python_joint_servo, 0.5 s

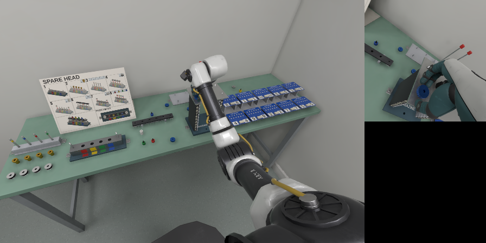R joints 38 22 88 14 -90 9, 586 -398 244, 0 -1 -100, 97 -22 0, 33, tips 15 23 124, 24 70 125, 6 71 125, -10 41 64, -21 38 58. Torso joints 413. Base. Head -28 45. Camera 67 -43 713, 62 -33 -71, -47 -88 0
arm.servo_j([0.672, 0.389, 1.534, 0.245, -1.564, 0.160])
arm.gripper.move(0.033)
arm.move_thumb(0.015, 0.023, 0.124)
arm.move_index(0.024, 0.070, 0.125)
arm.move_middle(0.006, 0.071, 0.125)
arm.move_ring(-0.010, 0.041, 0.064)
arm.move_little(-0.021, 0.038, 0.058)
torso.move(0.413)
base.move(0.000, 0.000, 0.000)
head.move(-0.487, 0.786)

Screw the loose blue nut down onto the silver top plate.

arm.servo_j([0.875, 0.535, 1.191, 0.914, -1.677, -0.799])
arm.move_ring(-0.010, 0.040, 0.066)
arm.move_little(-0.021, 0.039, 0.059)
